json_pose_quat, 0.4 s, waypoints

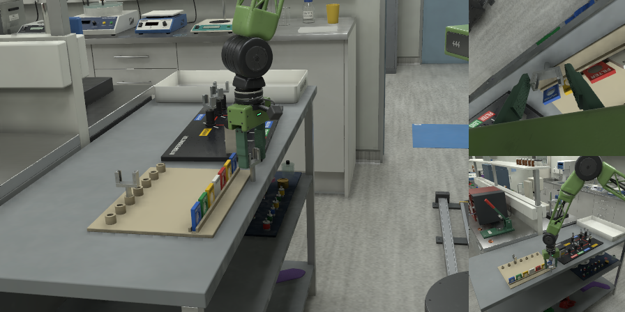R 836 169 50, 0 0 -100, 73 68 0, 62. Base. Camera 1199 1561 546, -21 -92 -32, -97 24 -6
{"arm": {"position": [0.836, 0.169, 0.050], "rotation": [0.001, -0.400, -0.917, 0.001], "gripper": 0.062}, "base": [0.000, 0.000, 0.000]}

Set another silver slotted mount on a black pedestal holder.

{"arm": {"rotation": [0.001, -0.397, -0.918, 0.001], "gripper": 0.037}}
